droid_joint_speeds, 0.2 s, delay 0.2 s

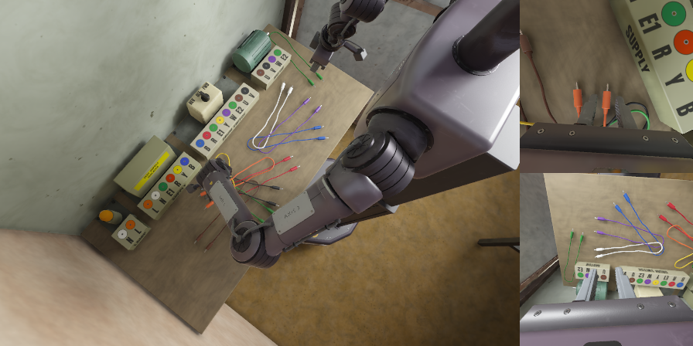R joints 148 -1 -142 136 -26 11 -162, 332 -90 1145, 12 -6 -99, -15 99 -8, 30. L joints 27 55 -65 80 -42 -44 -26, 421 407 839, 17 31 -94, 88 -47 0, 30. Torso joints 929. Base. Camera 173 486 1939, 11 -23 -97, -81 -59 5

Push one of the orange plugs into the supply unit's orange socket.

[0.00, 0.00, 0.00, 0.00, 0.00, 0.00, 0.00, 0.73, 0.00, -0.01, 0.00, -0.01, -0.01, 0.01, 0.00, 1.00, 0.000, 0.000, 0.000, 0.00]
